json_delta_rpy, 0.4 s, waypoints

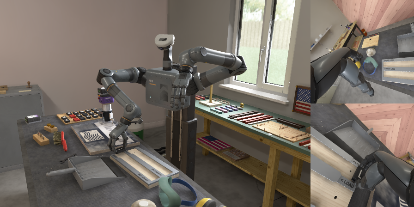R 526 88 52, -6 0 -100, 99 -15 -6, 42, tips 17 17 123, 26 76 124, 6 76 124, -14 43 56. L 427 413 358, 0 0 -100, -90 -43 -1, 96, tips 17 13 122, 29 -106 123, 6 -107 125, -18 -107 121. Base. Camera 1333 1165 674, -68 -68 -27, -71 71 1

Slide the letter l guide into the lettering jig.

{"right": {"position": {"x": 0.3, "y": 1.9, "z": -8.3}, "rotation": {"roll": 0.6, "pitch": -0.1, "yaw": 1.4}, "grip": 0.29, "thumb": {"thumb_x": 1.4, "thumb_y": 13.1, "thumb_z": -2.0}, "index": {"index_x": 0.0, "index_y": -6.2, "index_z": -0.9}, "middle": {"middle_x": 0.0, "middle_y": -6.1, "middle_z": -1.3}, "ring": {"ring_x": 0.1, "ring_y": -0.4, "ring_z": 0.3}}, "left": {"position": {"x": 0.2, "y": 0.1, "z": -0.1}}, "base": {"forward": -0.1, "left": 0.0, "turn_left": 0.0}}
